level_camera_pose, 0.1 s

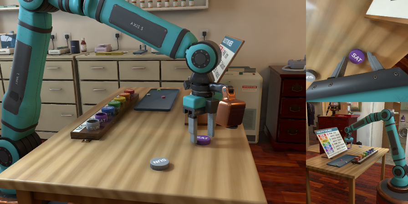R 133 310 762, 0 100 0, 81 0 59, 60. Camera 1091, -1 26 96, 100 3 0
R533578440500600500581500559060

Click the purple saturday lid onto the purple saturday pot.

R533579441500600500581500559060
